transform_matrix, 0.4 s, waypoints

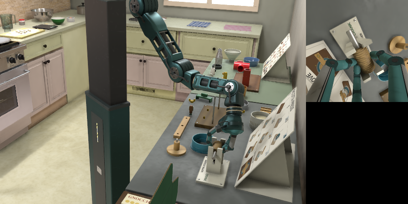R 105 -520 961, -13 17 -98, 38 92 11, 26, tips 0 -9 148, 38 22 151, -9 5 148. Base. Camera -804 -1286 1658, 54 74 -40, 81 -59 2
matrix: -0.915 0.382 -0.132 0.105 0.359 0.918 0.167 -0.520 0.185 0.105 -0.977 0.961; gripper: 0.026; thumb: 0.000 -0.009 0.148; index: 0.038 0.022 0.151; middle: -0.009 0.005 0.148
base: 0.000 0.000 0.000

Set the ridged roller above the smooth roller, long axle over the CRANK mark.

matrix: -0.915 0.381 -0.130 0.105 0.359 0.918 0.168 -0.520 0.183 0.107 -0.977 0.960; gripper: 0.031; thumb: 0.000 -0.012 0.148; index: 0.041 0.023 0.151; middle: -0.011 0.006 0.149
